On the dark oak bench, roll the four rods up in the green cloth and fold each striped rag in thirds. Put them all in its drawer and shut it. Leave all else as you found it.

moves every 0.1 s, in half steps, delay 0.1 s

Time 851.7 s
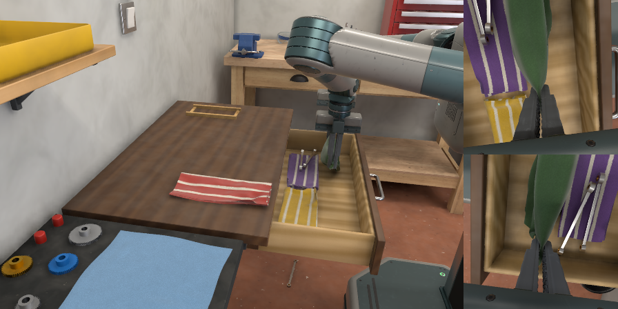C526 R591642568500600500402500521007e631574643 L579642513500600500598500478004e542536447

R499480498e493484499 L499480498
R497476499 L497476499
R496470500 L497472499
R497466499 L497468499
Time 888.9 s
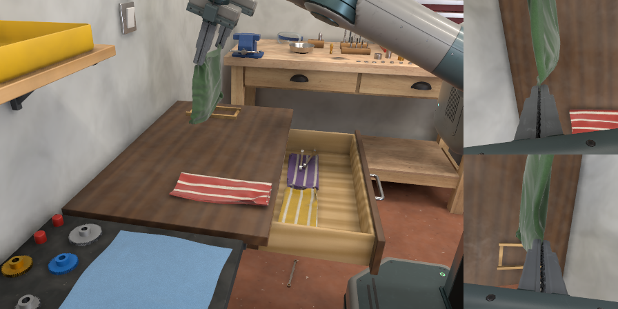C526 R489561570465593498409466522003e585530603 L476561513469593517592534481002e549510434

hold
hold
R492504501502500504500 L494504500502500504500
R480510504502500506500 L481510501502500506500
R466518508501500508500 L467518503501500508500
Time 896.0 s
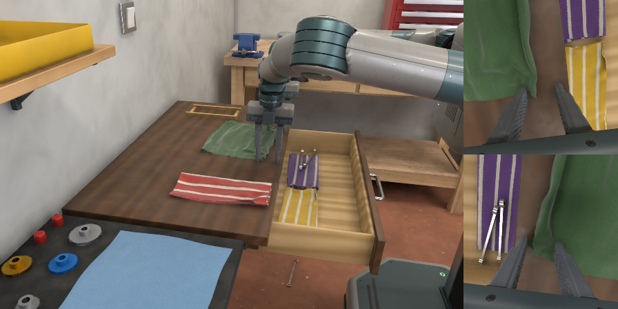C526 R540631559500600500402500521044e597563622 L527631501499600500598501479044e541533422

R500470500 L500470500
R497458499 L497458499
R496452500 L496452500e506476500
R494450500 L494450500e507474501
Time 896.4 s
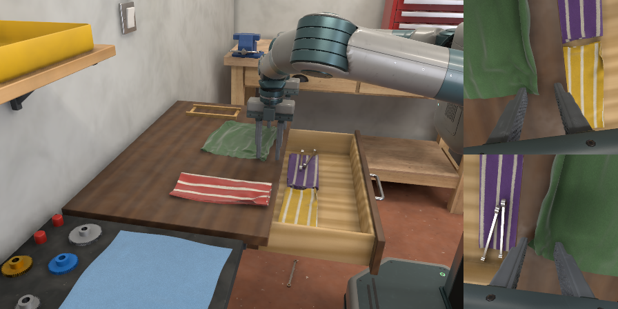C526 R539626560500600500402500521044e597560622 L527626501500600500598501479044e542530421

R487454501 L487454501
R480456504 L480458504
R466460506 L468460507
R456462508 L456462508
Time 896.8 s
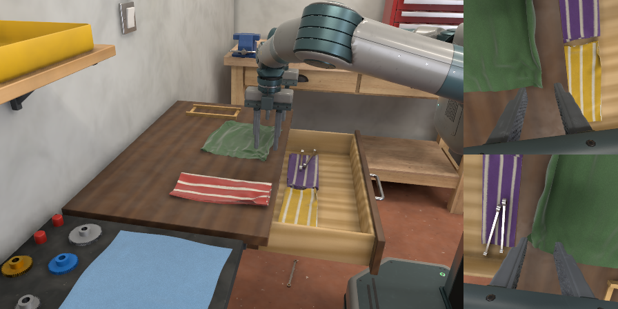C526 R537620560500600500402500521044e596558621 L525620501499600500598501479044e543527422

R446462510 L446462512
R440462512 L440464512
R438466513 L438466513e499500533
R440470512 L442470511
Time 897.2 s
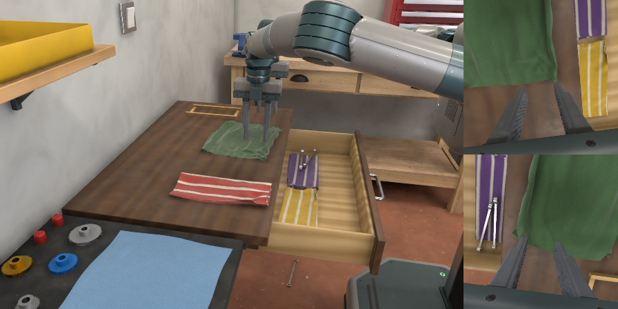C526 R528613562500600500402500521044e591554617 L515613503500600500598500479044e543527425

R450474510 L450474510
R460478508 L460480508
R476484504 L476486504
hold
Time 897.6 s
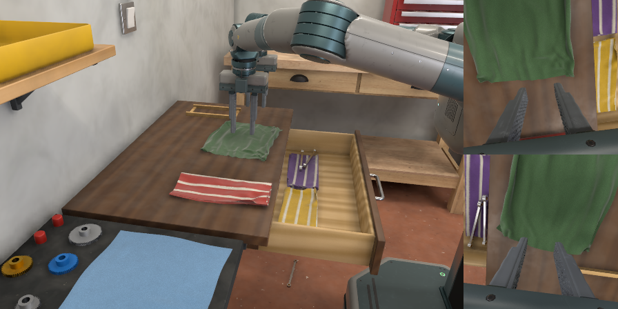C526 R519609564500600500402500521044e588552613 L506609505500600500598500479044e542527429

hold
hold
hold
L502498499
hold
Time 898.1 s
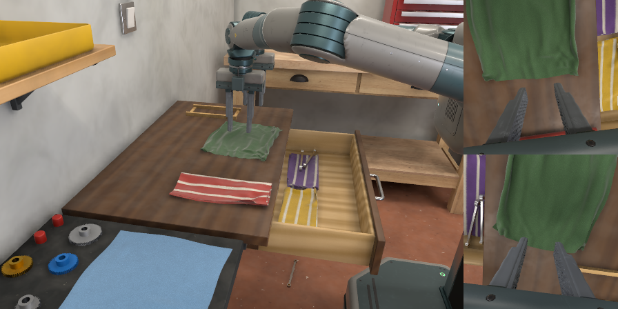C526 R518608564500600500402500521044e588551612 L505609505500600500598500479044e542527429

R504498498
R518500497 L502498495
R536502493501500502500 L504498490
R557504491502500504500 L506496482
R575504488502500504500 L507496480
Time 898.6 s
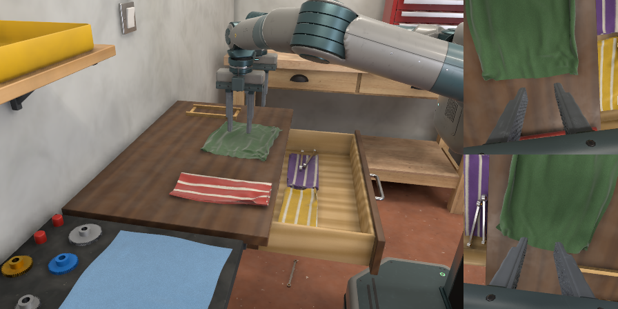C526 R521609564499600501402499521044e589552614 L505609505500600500598500479044e542526429

R591506485500500506500 L507496475
R601508483500500506500 L508496473
R610510484500500506500 L508496468
R614510482502500504506 L508494466500500500495
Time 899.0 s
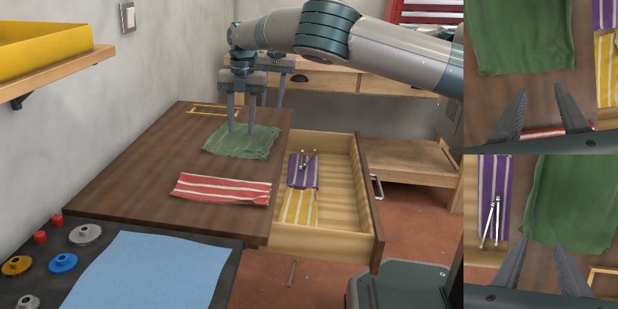C526 R536610562495600501402495521044e596553621 L506608501499600500598501479044e543526425

R614510482502500504500e545502540 L509496464
R610512482502500504500 L508496462e504494472
R602514485500500504500 L509496459
R590516488 L509494459
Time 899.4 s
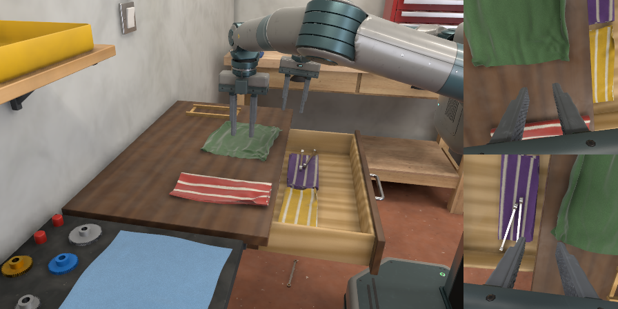C526 R556613559491600503403490521050e605554630 L508608494499600500598501479039e544525418

R572518491501500502500 L511494459
R555520492 L511496459
R537530495500500500500 L511496459
R525542498 L509496459
